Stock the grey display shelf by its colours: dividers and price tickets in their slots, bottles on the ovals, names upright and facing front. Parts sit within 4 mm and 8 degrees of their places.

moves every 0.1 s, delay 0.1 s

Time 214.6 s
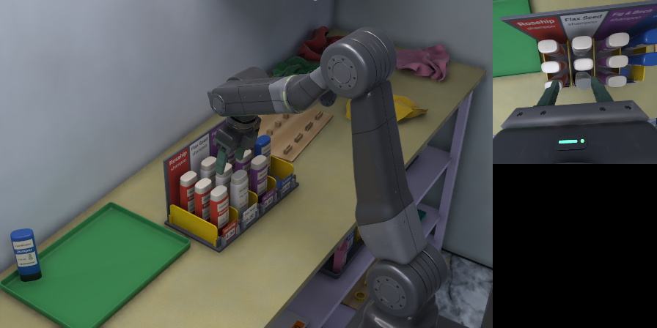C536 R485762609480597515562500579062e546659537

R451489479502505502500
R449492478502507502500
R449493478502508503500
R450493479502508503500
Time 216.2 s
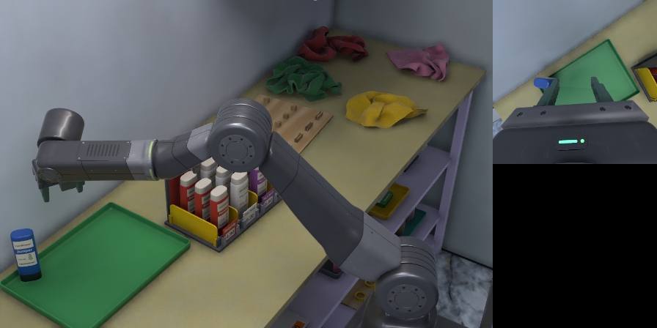C536 R395757572481591538590500544062e493691523

R456514479
R461518482
R475519488
R490516495
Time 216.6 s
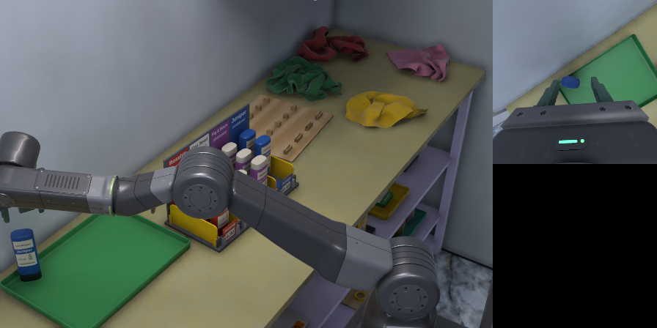C536 R378766563482591538590499544062e479712519

R498507499
hold
hold
hold
hold
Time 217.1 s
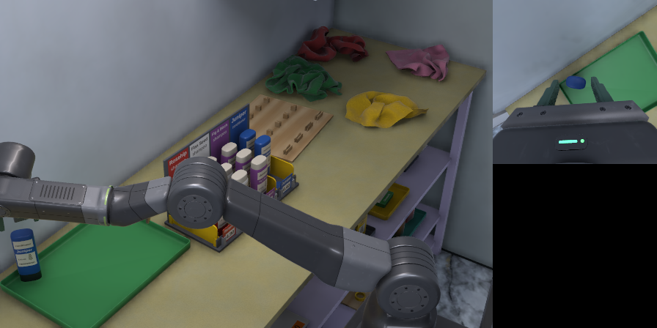C536 R377768563481591538589500545062e478714519

hold
R502499501
R503499501
hold
R502498501
hold
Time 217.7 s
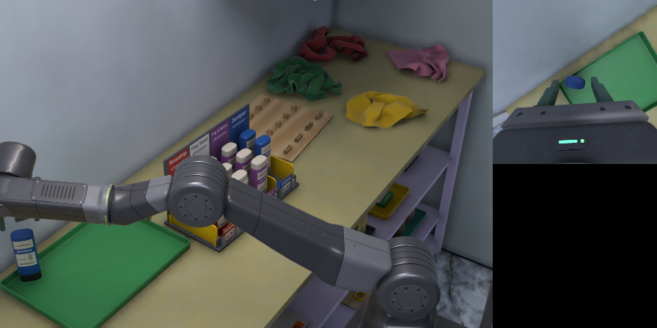C536 R377768563481591538589500545062e478713519

hold
R502509500500501500500
R501519500500502500500
R501523500500502500500
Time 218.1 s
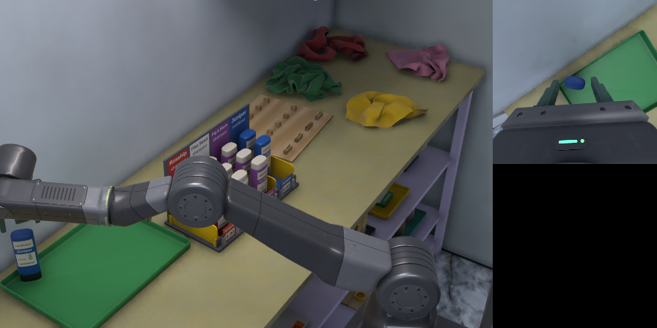C536 R377772564482591538590500543062e477715519

R501521500
R502513500
R502506500
R501501500
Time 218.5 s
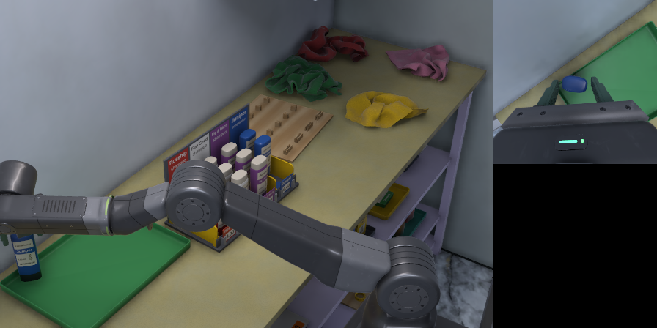C536 R377779563482591538591500542062e477716519

hold
hold
R502499500500500500481
hold
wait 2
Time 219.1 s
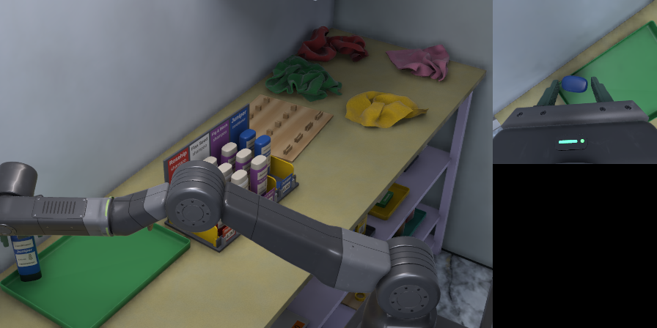C536 R377779563482591538591500543056e477716519

hold
hold
R501499500500500500496
hold
hold
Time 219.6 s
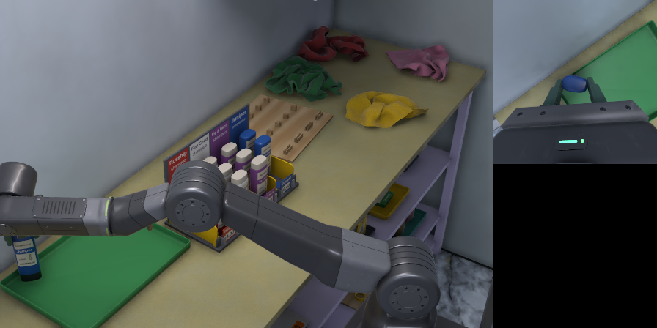C536 R377779563483591538591499542047e477716519

hold
R502487501
R504475501
R514463505
R525458509
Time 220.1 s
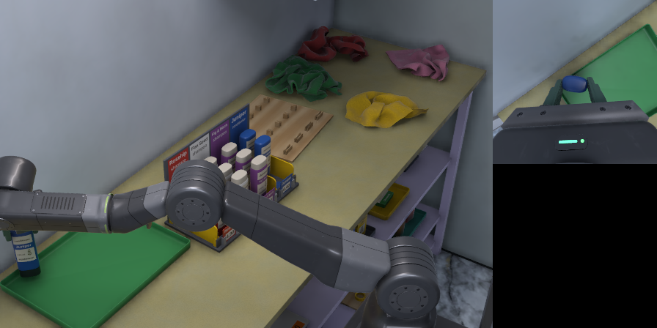C536 R378773564483591538590499543047e479711519

R538462513
R546471516
R550478518
R552482519500500500500
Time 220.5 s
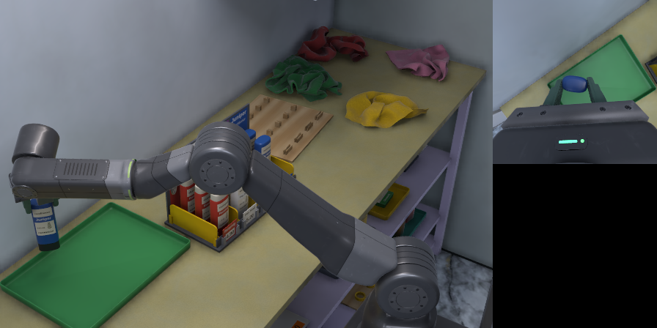C536 R395758570482591538590500543047e495688522

R552484520500498500500
R551484520500495500500
R550484521500493500500
R550484522500493500500
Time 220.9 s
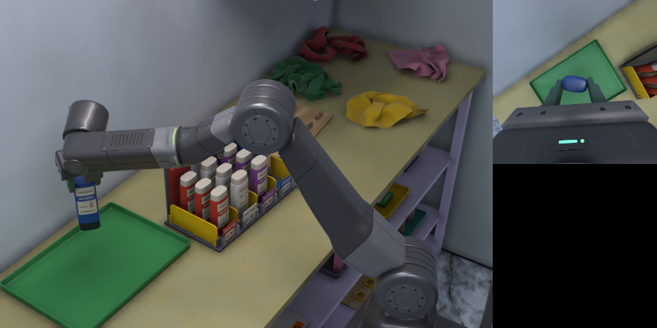C536 R417751579480590538588500547047e514672525

R550485522500492499500
R550485523500492499500
R550486523500492500500
R549486523500492500500
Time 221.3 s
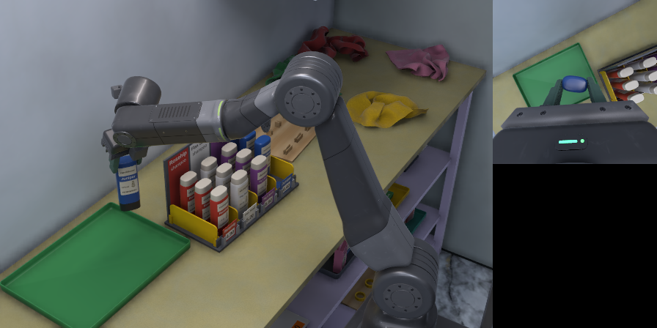C536 R439745589475591535581500558047e532662527

R549485524500492500500
R549486525500493500500
R548487525500493500500
R548488525500492499500
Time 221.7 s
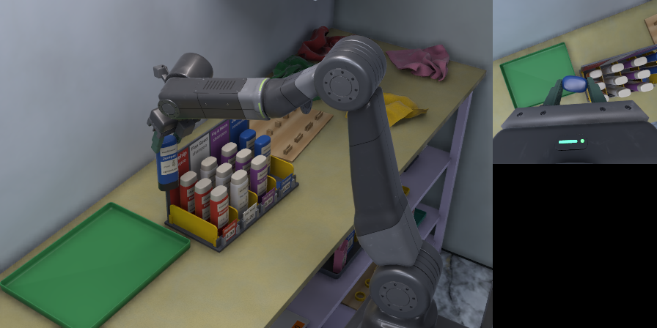C536 R460740600471590531574501567047e547657527

R548489526500492499500
R548490528500492500500
R547492529501492500500
R546494530501492500500
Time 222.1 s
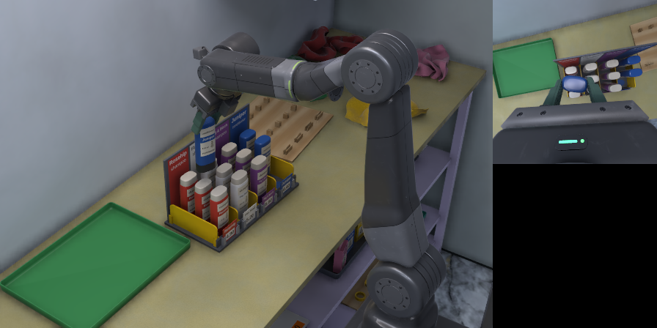C536 R481735612467591527565501576047e557655528

R545497532500492499500
R544499534500492499500
R542503535500492500500
R540507535500492500500
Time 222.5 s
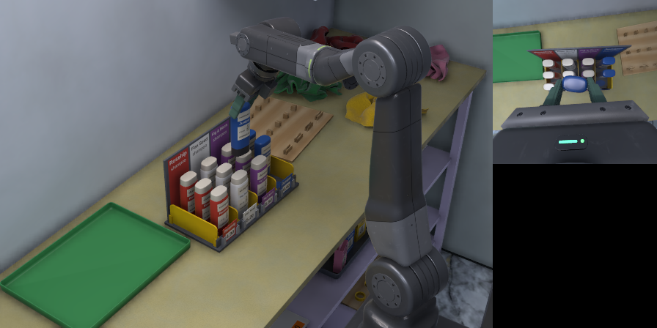C536 R501735627464591523555501584047e560655534

R538516534501492499500
R534525531501493499500
R526536523500495500500
R517546514
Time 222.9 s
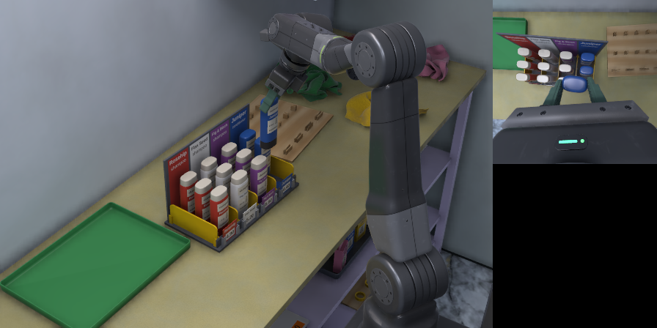C536 R516744642462591519545500589047e560659547

R508550506
R502547500
R500536498501500500500
R501523498
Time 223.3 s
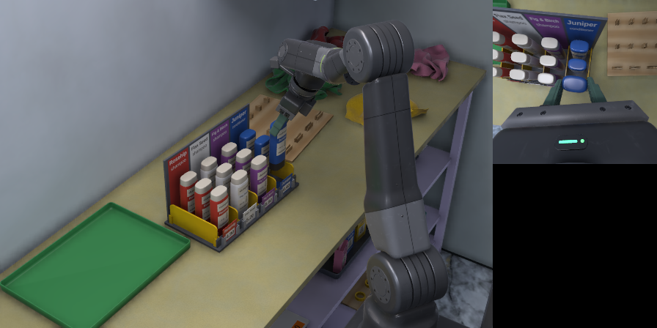C536 R519765644462591518544501590047e557663556

R501510498
hold
hold
hold
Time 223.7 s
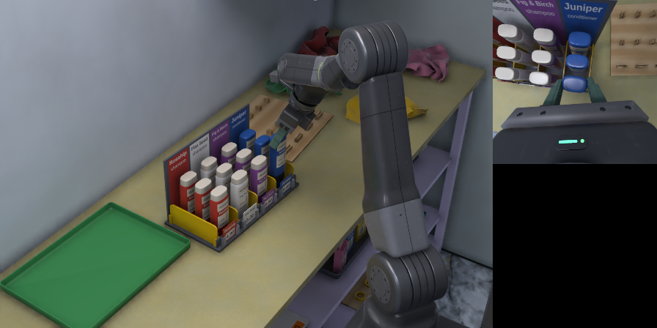C536 R520770644462591519544500590047e557664558

hold
R499499498
R498499497
R499498497
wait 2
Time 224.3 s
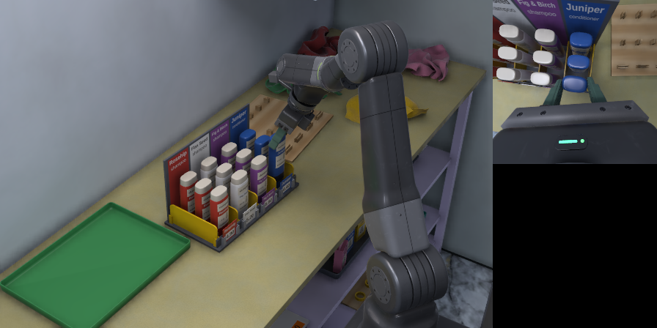C536 R519770644462591519544500590047e556664557

hold
R500506499
R500512499
R501514500
R501512499
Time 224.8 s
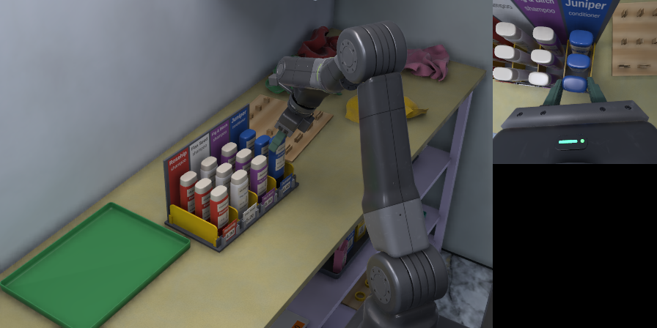C536 R519773644462591519544500590047e556665560

R500509499
R500504498501500500512
R500501498
hold
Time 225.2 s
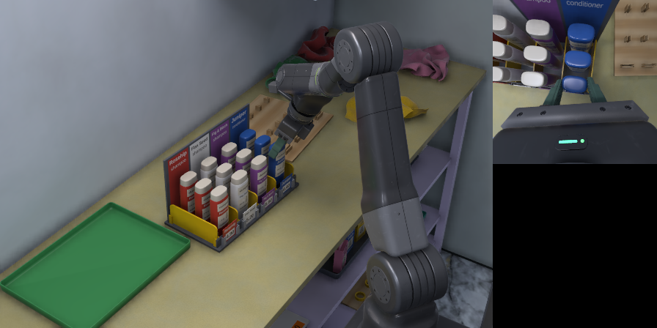C536 R519777644462590519544499590047e555666561

hold
hold
hold
hold
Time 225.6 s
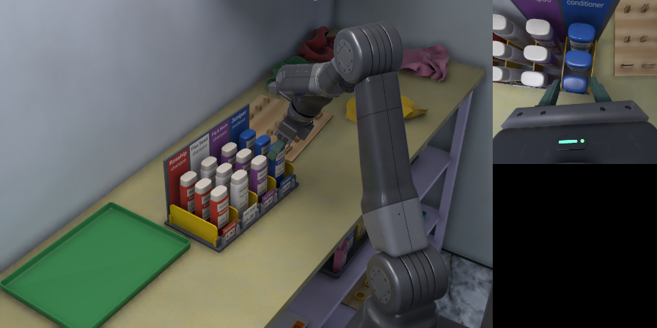C536 R519777644462590519544499590059e555666561

hold
hold
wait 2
R501488499
R502475499500500500540
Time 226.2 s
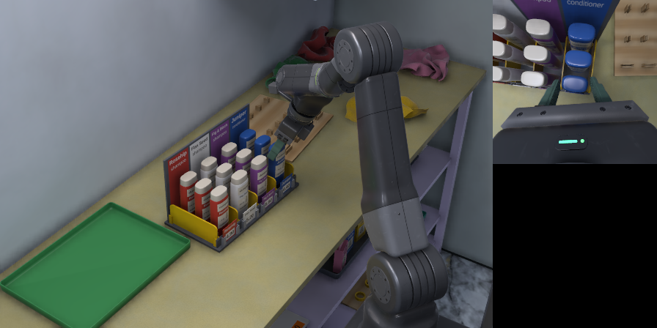C536 R519777644462590519544500590059e555665560

R509462497500500500540
R519455494500500500540
R532457492500500500540
R541466491500499500540
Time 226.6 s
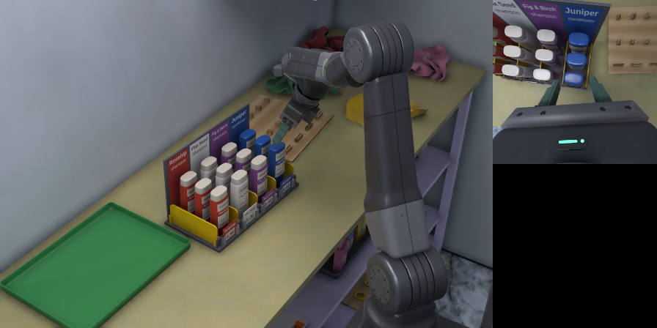C536 R525760643462590519544499590073e562660550

R546481490499500500526
R545495490
R531507493500500499500
R516513496
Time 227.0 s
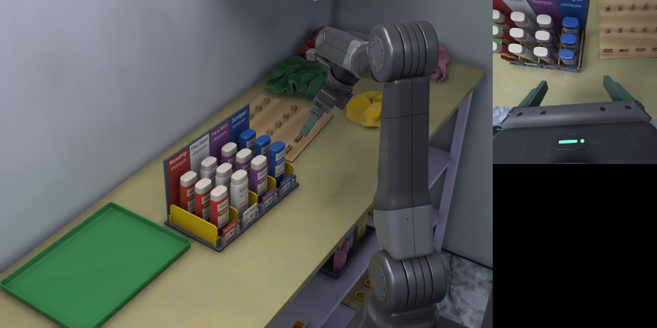C536 R544754639462590519544500590110e569657546

R505510497
hold
hold
hold
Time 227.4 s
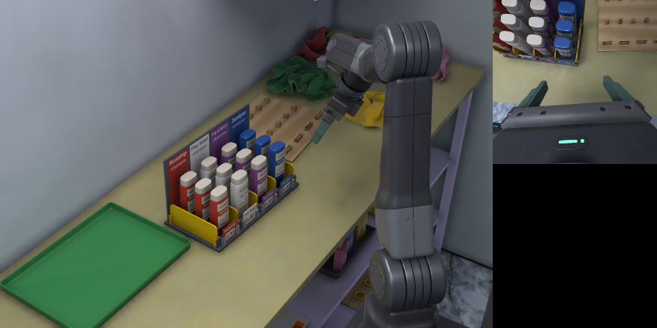C536 R547757639462591519544500590110e569658546

hold
hold
R500500500
hold
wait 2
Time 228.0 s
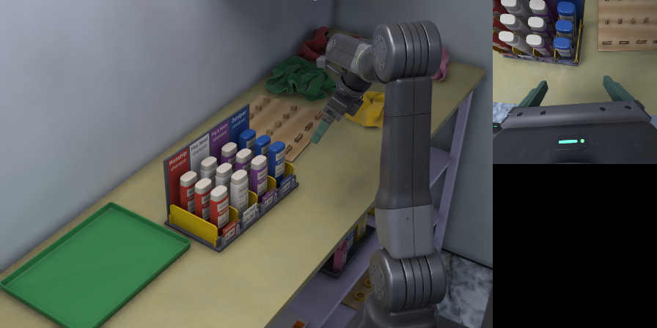C536 R547757639462591519544500590110e569658547

hold
hold
hold
hold
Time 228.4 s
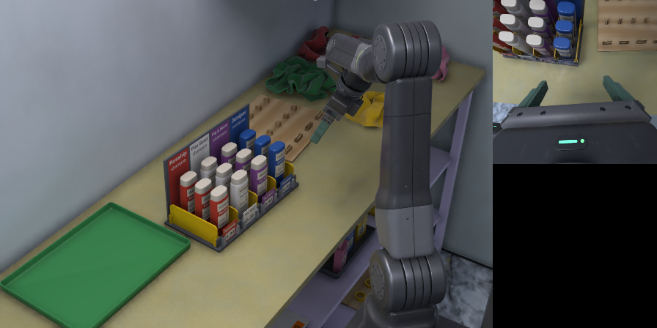C536 R547757639462591519544500590110e569658547

hold
hold
hold
hold
